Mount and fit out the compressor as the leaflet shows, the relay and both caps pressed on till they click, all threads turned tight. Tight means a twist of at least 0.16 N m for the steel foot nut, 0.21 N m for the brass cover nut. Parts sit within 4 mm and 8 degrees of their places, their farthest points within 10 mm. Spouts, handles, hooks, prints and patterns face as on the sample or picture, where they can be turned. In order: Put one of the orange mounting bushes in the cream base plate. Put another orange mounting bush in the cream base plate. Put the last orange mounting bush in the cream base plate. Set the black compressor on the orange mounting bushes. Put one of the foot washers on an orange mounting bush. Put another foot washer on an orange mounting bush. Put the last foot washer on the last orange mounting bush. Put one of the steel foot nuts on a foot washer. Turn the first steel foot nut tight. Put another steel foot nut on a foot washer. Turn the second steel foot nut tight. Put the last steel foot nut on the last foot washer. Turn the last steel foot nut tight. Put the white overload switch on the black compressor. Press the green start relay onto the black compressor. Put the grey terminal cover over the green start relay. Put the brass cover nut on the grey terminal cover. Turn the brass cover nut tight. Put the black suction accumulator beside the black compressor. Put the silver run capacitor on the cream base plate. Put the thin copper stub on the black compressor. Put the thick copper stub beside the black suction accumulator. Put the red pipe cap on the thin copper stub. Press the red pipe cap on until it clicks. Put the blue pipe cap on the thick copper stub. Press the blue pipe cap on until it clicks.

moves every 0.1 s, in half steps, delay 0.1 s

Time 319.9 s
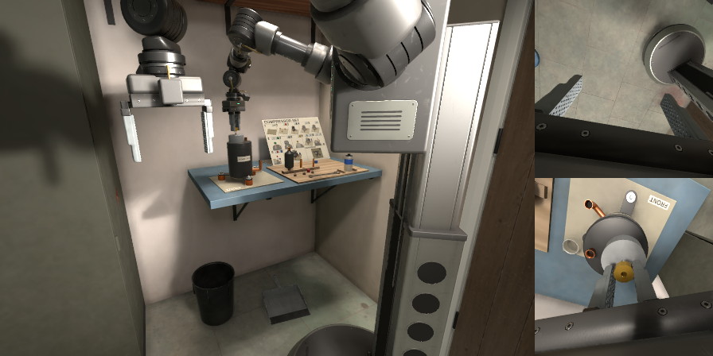C516 R467526542500600500450500413025e488438486 L463519360500600500586500551110e479428304

R500514500
R500514500
R500512500
hold
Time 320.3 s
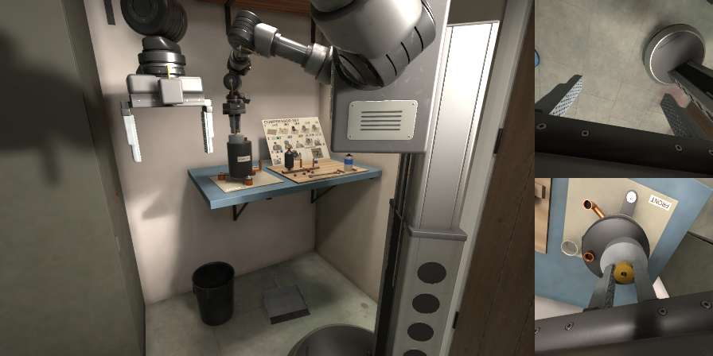C516 R467529542500600500450500413025e487440486 L463519360500600500586500551110e479428304

hold
R502502499500522500500
R502502499500548500500e506488504
R502502499500580500500
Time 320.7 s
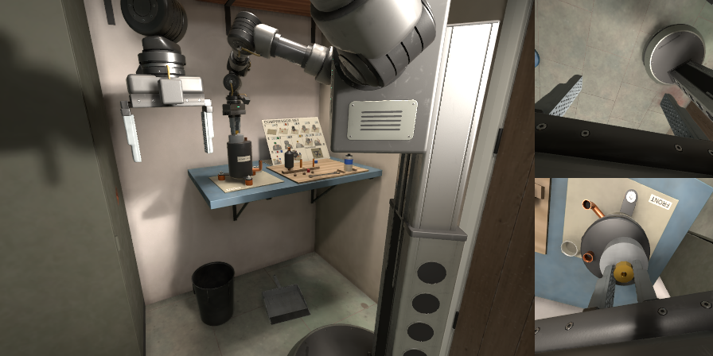C516 R467529542500600500446500416025e487441486 L463519360500600500586500551110e479428304

R502502499500606500500
R502502499500622500500e512476510
R502502499500626500500
R502502499500624500500
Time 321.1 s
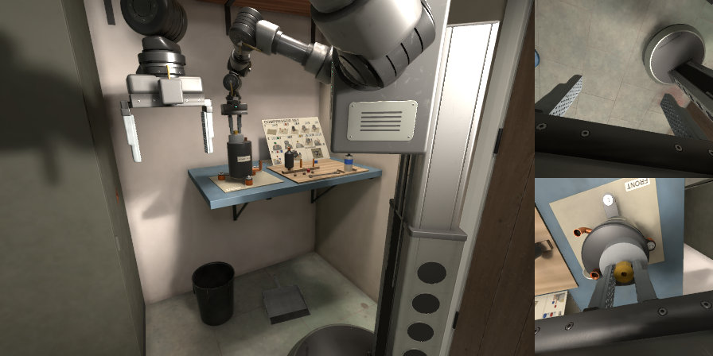C516 R467529542500600500405500467025e489437488 L463519360500600500586500551110e479428304

R502502499500626500500e514476513
R502502499500626500500
R502502499500626500500
R502502499500626500500e505492506
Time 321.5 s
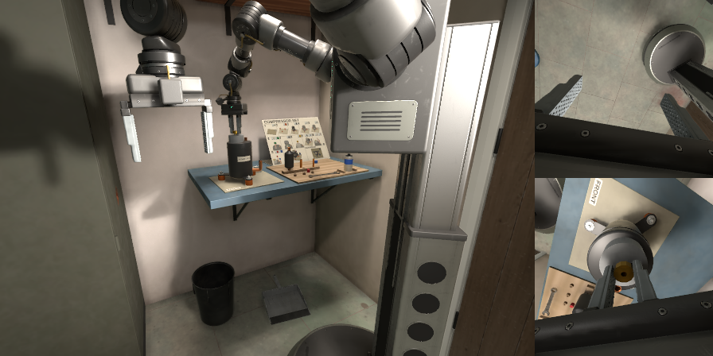C516 R467529542500600500409500541025e492432490 L463519360500600501586500551110e479428304

R502502499500624500500e499502498
R502502499500624500500
R502502499500624500500e499502498
R502502499500624500500
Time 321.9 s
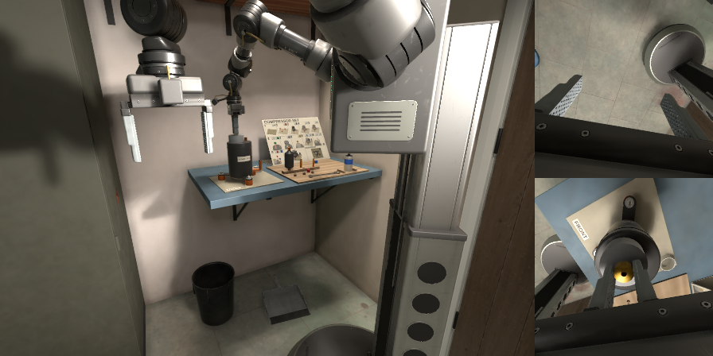C516 R467529542500600500484500599025e493430491 L463519360500600500586500551110e479428304

R502502499500624500500e496504497
R502502499500626500500e496504497
R502502499500624500500e496504497
R502502499500624500500e499502498
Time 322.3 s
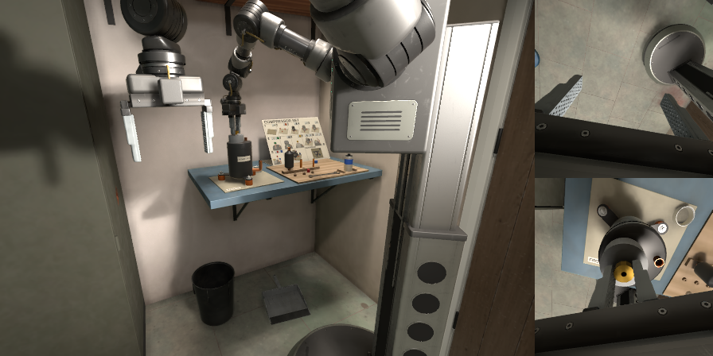C516 R467529542500600500565500576025e493430491 L463519360500600500586500551110e479428304

R502502499500626500500e500500500
R502502499500626500500e498504496
R502502499500624500500
R502500499500624500500e500502500
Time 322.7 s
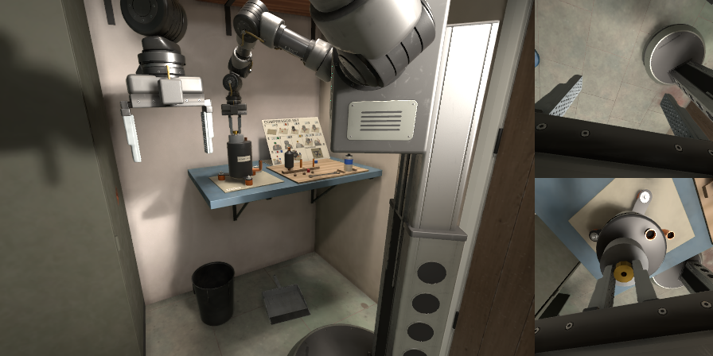C516 R467529542500600500600500499025e493430491 L463519360500600500586500551110e479428304

R502500499500624500500
R502500499500618500500e496504497
R502500499500610500500
R502500499500584500500
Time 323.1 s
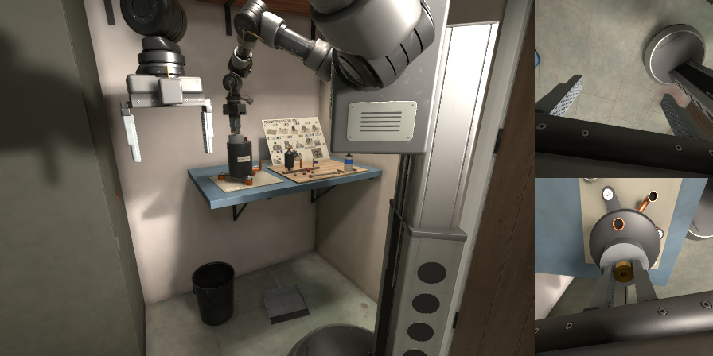C516 R467529542500600500565500424025e493430491 L463519360500600500586500551110e479428304

R502500499500554500500
R502500499500526500500
hold
hold
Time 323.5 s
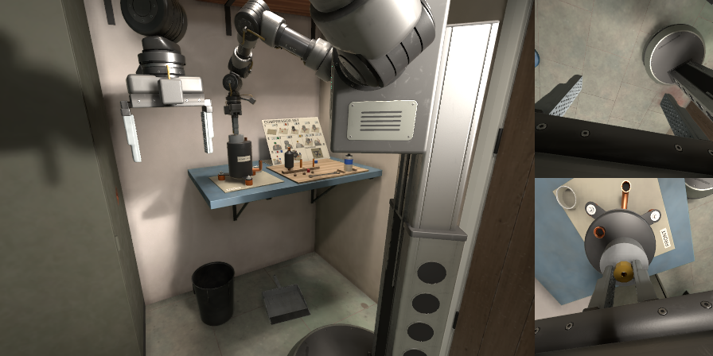C516 R467529542500600500527500404025e494429492 L463519360500600500586500551110e479428304

R502500499500498500510
R502500499500498500506
hold
R500500500500500500500
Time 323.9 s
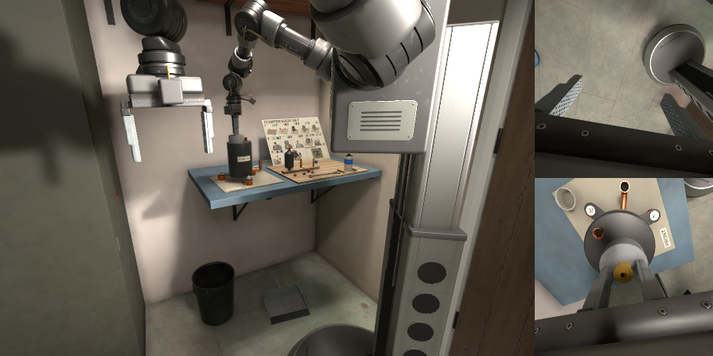C516 R467530541500600500526500403035e494429492 L463519360500600500586500551110e479428304

hold
hold
hold
hold
R500500500500496500500
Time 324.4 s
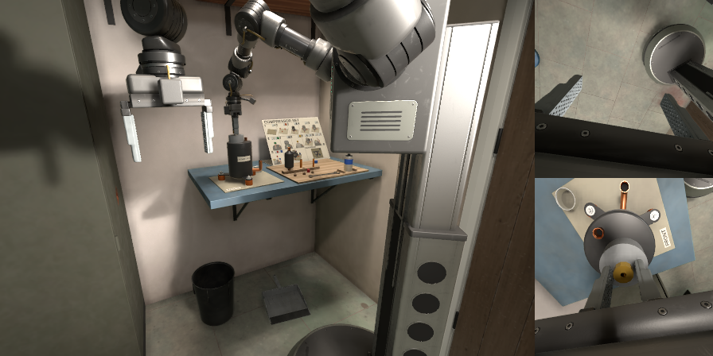C516 R467530541500600500526500403031e494429492 L463519360500600500586500551110e479428304

R500500500500478500500
R500500500500454500500
R500500500500422500500
R500500500500394500500
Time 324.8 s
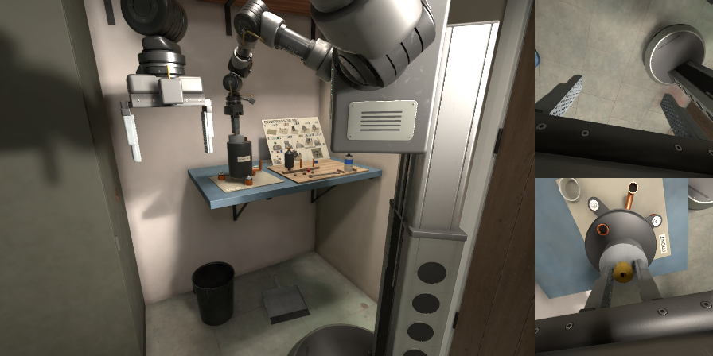C516 R467530541500600500540500409031e493430491 L463519360500600500586500551110e479428304

R500500500500380500500
R500500500500376500500
R500500500500376500500
R500500500500376500500
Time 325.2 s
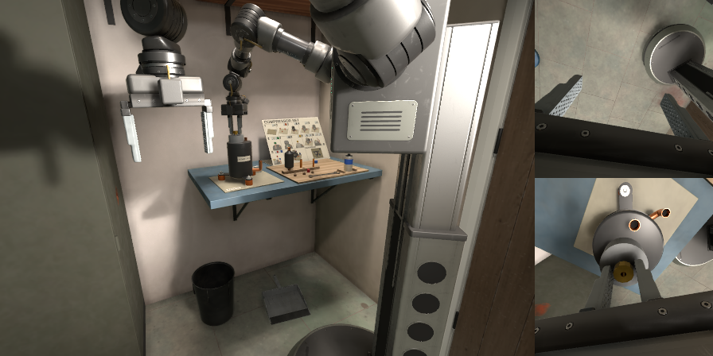C516 R467530542500600500593500464031e490434489 L463519360500600500586500551110e479428304

R500498500500376500500
R500500500500376500500
R500500500500376500500e492518493
R502500499500376500500e498504501
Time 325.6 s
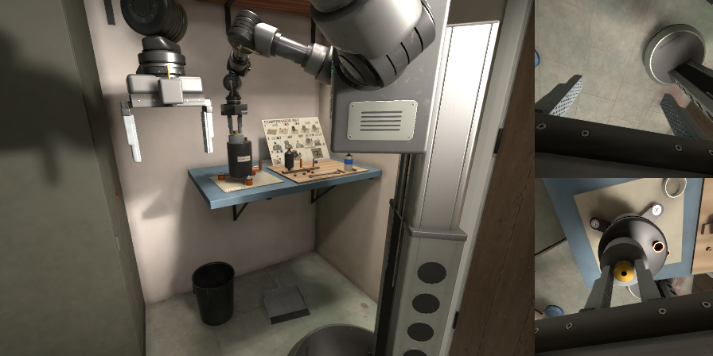C516 R467530542500600500582500558031e487440486 L463519360500600500586500551110e479428304

R503498501500376500500
R503498501500378500500e502494504
R500500500500376500500
R500500500500376500500e502496504
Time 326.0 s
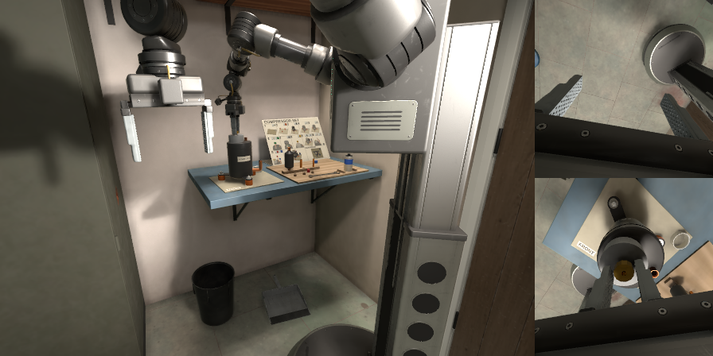C516 R467529541500600500509500600031e487441486 L463519360500600500586500551110e479428304

R500502500500374500500e501500502
R500500500500376500500e503496505
R500498500500376500500e501500502
R500498500500376500500e501498502
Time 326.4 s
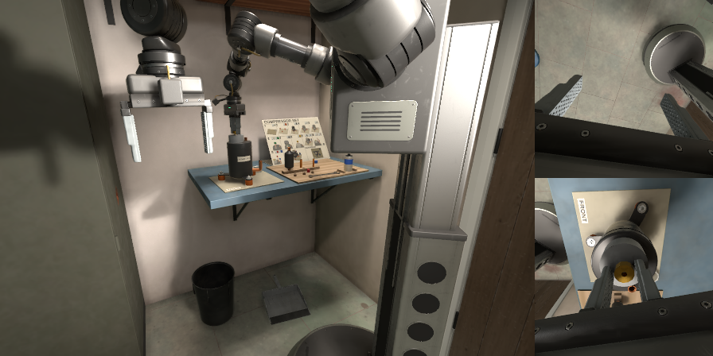C516 R467530542500600500429500571031e487440486 L463519360500600500586500551110e479428304

R500500500500376500500e500500500
R500500500500376500500e501498502
R502500499500376500500e500500500
R500498500500376500500e498502501
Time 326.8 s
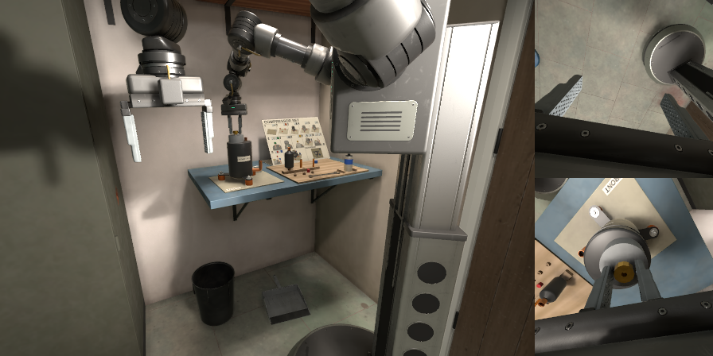C516 R467529542500600500400500492031e487440486 L463519360500600500586500551110e479428304

R500500500500382500500e500500500
R501500502500392500500
R503500501500418500500
R500500500500446500469
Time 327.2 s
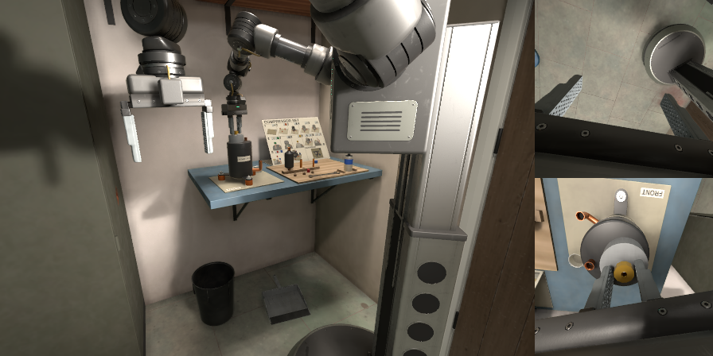C516 R467529542500600500436500423031e487441486 L463519360500600500586500551110e479428304

R499500498500474500500
R500500500
hold
R500500500500504500500
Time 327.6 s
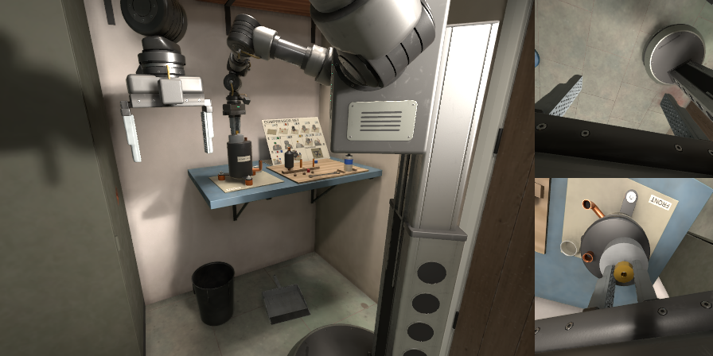C516 R467529542500600500450500413025e486443486 L463519360500600500586500551110e479428304

R500500500500522500500e504490503
R500500500500546500500
R500500500500578500500
R500500500500606500500e510478506
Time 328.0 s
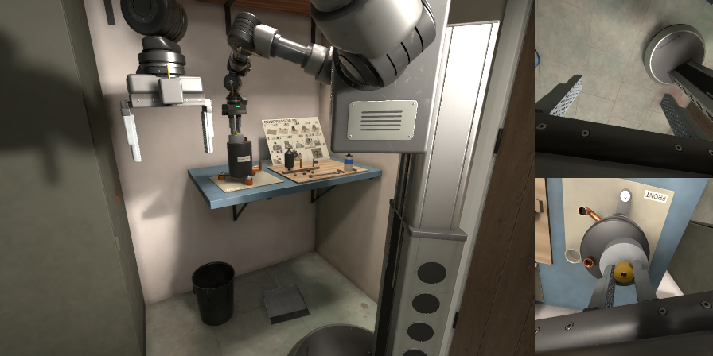C516 R467529542500600500433500426025e487441486 L463519360500600500586500551110e479428304

R500500500500620500500
R500500500500622500500
R501500502500622500500e514474511
R501500502500626500500
